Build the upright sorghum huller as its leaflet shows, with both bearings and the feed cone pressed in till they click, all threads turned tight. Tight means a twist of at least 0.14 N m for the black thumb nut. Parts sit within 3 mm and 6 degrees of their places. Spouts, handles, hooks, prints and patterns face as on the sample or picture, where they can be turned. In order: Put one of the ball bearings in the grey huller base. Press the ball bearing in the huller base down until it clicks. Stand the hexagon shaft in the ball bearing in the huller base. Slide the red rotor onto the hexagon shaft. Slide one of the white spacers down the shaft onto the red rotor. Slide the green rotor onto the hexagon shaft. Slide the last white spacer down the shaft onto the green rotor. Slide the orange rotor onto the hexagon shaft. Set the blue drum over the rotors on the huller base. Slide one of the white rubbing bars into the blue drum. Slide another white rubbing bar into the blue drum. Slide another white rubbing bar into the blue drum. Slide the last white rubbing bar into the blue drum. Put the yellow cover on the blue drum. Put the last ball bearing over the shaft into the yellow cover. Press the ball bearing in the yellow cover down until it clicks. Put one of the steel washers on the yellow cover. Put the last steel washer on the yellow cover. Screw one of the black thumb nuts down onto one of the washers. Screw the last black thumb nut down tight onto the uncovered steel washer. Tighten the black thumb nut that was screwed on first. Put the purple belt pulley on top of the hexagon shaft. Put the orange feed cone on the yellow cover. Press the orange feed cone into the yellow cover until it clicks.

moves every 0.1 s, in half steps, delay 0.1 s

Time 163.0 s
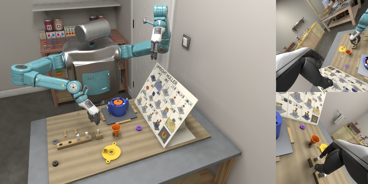C534 R441693462501600500576499435014t515527624i515568626m506544574e350630483 L524608505500600500514500599068t515495624i523412626m507412625e541618567

R458514451500550502500e496500501
R464512459500530500500
R474508471500512500500
R485506484
R494502492
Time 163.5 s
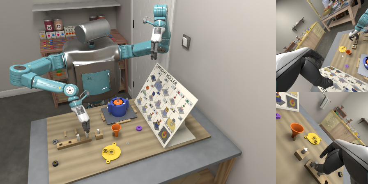C534 R432695452500600500553500415014t515527624i515568626m506544574e348631483 L524608505500600500514500599068t515495624i523412626m507412625e541618567

hold
hold
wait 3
R500508500
R500518500500502500500
R500524500
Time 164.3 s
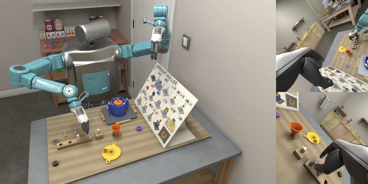C534 R431697452500600500553500415014t515527624i515568626m506544574e347632483 L524608505500600500514500599068t515495624i523412626m507412625e541618567

R500524500
R500518500
R500512500
hold
R500502500
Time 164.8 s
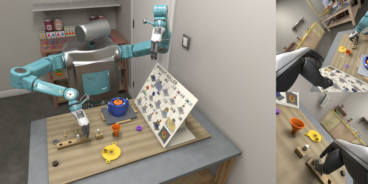C534 R431701452500600500552500415014t515527624i515568626m506544574e348634483 L524608505500600500514500599068t515495624i523412626m507412625e541618567

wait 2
Rt500505500i500494500
hold
Rt500505500i500494500
Rt500505500i501493500
Rt500504500i501494500
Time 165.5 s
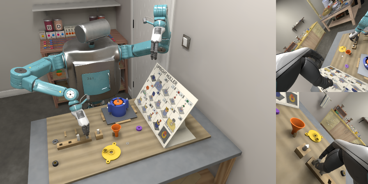C534 R431701452500600500552500415006t515532624i515561626m506544574e348634483 L524608505500600500514500599068t515495624i523412626m507412625e541618567

Rt500505500i501493500
Rt500503499i500495498
Rt500507498i501492497m500500498
Rt501511496i502489495m500500497
Rm500500497
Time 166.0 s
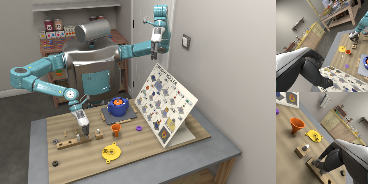C534 R431701452500600500552500415003t515533625i516558626m506544573e348634483 L524608505500600500514500599068t515495624i523412626m507412625e541618567

Rm500500497
Rm500500497
Rm500500497
hold
Rm500500497
R500498500
R500488500
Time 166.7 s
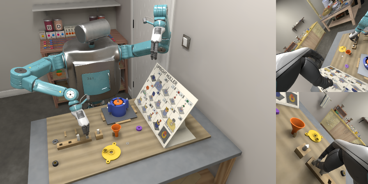C534 R431701452500600500552500415002t515534624i516558625m506544567e348634483 L524608505500600500514500599068t515495624i523412626m507412625e541618567

R500478500m500500497
R500468500
R500462502e497474505
R503456505m500501498
R510454511500498500500
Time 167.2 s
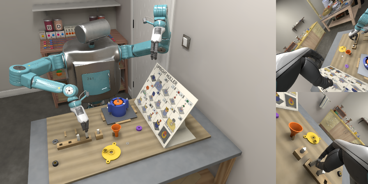C534 R431694452500600499552499415002t515534624i516558625m506544564e347631484 L524608505500600500514500599068t515495624i523412626m507412625e541618567

R525452533502488500500
R541450555502480500500
R553454572500472502500
R561460582500468502500e539472499
R562464584502466500500e541472501
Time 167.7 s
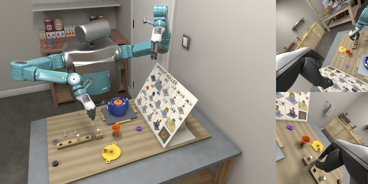C534 R441682464499600500565500424003t515534624i516558625m506545563e351625484 L524608505500600500514500599068t515495624i523412626m507412625e541618567

R562466586502466500500e549470503
R562466584502466500500
R562466584502466500500
R562468584502466500500
R559474582502468500500e560482508
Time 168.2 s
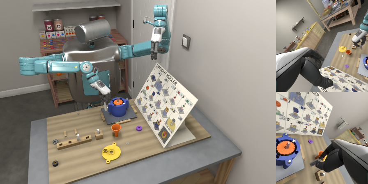C534 R457673486498600500585502447003t515534624i516558625m506545563e364618485 L524608505500600500514500599068t515495624i523412626m507412625e541618567

R552488570502476500500e552484508
R539504554500486500500
R522520530500494500500
R509530512
R502524500
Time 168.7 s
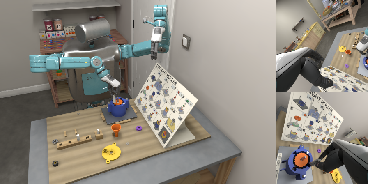C534 R467673500497600500592503461003t515534624i516558625m506545563e376615486 L524608505500600500514500599068t515495624i523412626m507412625e541618567

R500512500500500498500
hold
R498502500
hold
hold
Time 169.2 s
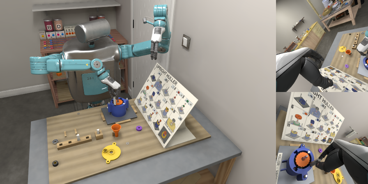C534 R467676500498600501592502461003t515534624i516558625m506545563e377617485 L524608505500600500514500599068t515495624i523412626m507412625e541618567

hold
R500502500
R499504498499498498500
R499506498
hold
R500504500
R500506500
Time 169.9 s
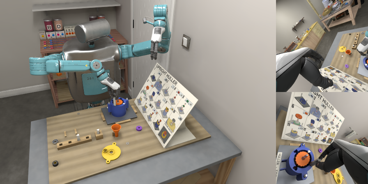C534 R467677500499600500592501462003t515534624i516558625m506545563e376618485 L524608505500600500514500599068t515495624i523412626m507412625e541618567

R500508500
R500510500
R500510500
R500512500
R500512502500498500500
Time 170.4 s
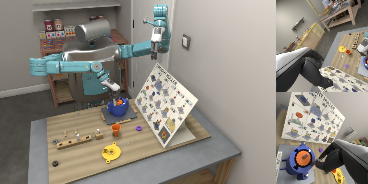C534 R467679500499600500592501462003t515534624i516558625m506545563e376619485 L524608505500600500514500599068t515495624i523412626m507412625e541618567

R500512502
R500512500
R500512500
R500512500
R500512500
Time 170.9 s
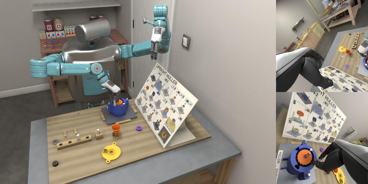C534 R467682500499600500593501462003t515534624i516558625m506545563e377621484 L524608505500600500514500599068t515495624i523412626m507412625e541618567

R500512500t502510497i501490497
R500512500
R500512500
R500510500
R500510500
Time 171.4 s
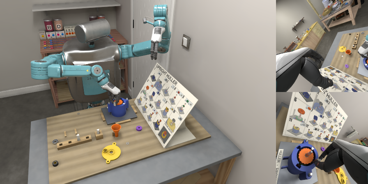C534 R467685500499600500593501463003t516534624i516558626m506545563e377623483 L524608505500600500514500599068t515495624i523412626m507412625e541618567

R500512500e506500501
R500512500
R500508500
R500504500
hold
